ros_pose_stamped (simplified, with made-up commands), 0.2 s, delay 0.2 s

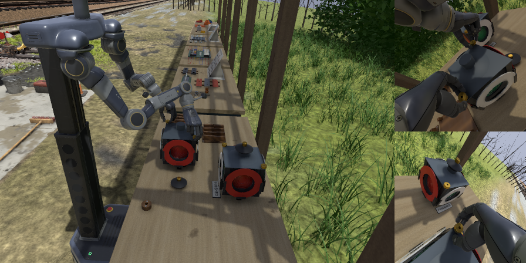R 537 -71 213, 0 0 -100, 48 -88 0, 29, tips 15 25 124, 25 69 125, 7 69 125, -10 42 57, -22 41 52. L 380 83 215, 0 0 -100, -99 15 0, 18, tips 15 -31 124, 24 -64 126, 7 -64 125, -10 -40 65, -21 -39 58. Base. Camera 553 -1158 841, 0 87 -48, 100 3 5
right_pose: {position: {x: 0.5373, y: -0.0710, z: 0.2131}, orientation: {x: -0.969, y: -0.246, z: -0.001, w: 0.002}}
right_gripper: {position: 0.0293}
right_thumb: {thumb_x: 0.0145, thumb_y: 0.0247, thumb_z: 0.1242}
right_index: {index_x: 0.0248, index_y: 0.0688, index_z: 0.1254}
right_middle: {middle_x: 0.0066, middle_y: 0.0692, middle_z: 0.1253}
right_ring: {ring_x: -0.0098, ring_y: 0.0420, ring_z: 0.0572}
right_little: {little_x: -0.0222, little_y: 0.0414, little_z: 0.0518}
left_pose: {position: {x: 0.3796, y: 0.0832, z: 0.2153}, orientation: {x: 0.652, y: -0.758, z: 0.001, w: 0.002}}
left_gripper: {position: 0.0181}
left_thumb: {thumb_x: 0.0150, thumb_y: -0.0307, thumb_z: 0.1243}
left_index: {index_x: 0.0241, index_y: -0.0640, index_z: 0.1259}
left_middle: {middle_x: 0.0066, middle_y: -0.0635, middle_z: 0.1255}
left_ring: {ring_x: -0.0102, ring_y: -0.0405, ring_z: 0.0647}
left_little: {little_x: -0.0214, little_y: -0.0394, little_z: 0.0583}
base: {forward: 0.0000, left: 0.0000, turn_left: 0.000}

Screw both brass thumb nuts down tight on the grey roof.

right_pose: {position: {x: 0.5378, y: -0.0714, z: 0.2137}, orientation: {x: -0.962, y: -0.272, z: -0.001, w: 0.002}}
right_gripper: {position: 0.0324}
right_thumb: {thumb_x: 0.0146, thumb_y: 0.0239, thumb_z: 0.1242}
right_index: {index_x: 0.0239, index_y: 0.0708, index_z: 0.1249}
right_middle: {middle_x: 0.0068, middle_y: 0.0702, middle_z: 0.1249}
right_ring: {ring_x: -0.0098, ring_y: 0.0407, ring_z: 0.0640}
right_little: {little_x: -0.0208, little_y: 0.0388, little_z: 0.0582}
left_pose: {position: {x: 0.3792, y: 0.0832, z: 0.2154}, orientation: {x: 0.651, y: -0.759, z: 0.000, w: 0.002}}
left_gripper: {position: 0.0024}
left_thumb: {thumb_x: 0.0170, thumb_y: -0.0520, thumb_z: 0.1168}
left_index: {index_x: 0.0221, index_y: -0.0501, index_z: 0.1219}
left_middle: {middle_x: 0.0056, middle_y: -0.0525, middle_z: 0.1215}
left_ring: {ring_x: -0.0102, ring_y: -0.0403, ring_z: 0.0607}
left_little: {little_x: -0.0206, little_y: -0.0398, little_z: 0.0548}
base: {forward: -0.0001, left: 0.0000, turn_left: 0.000}
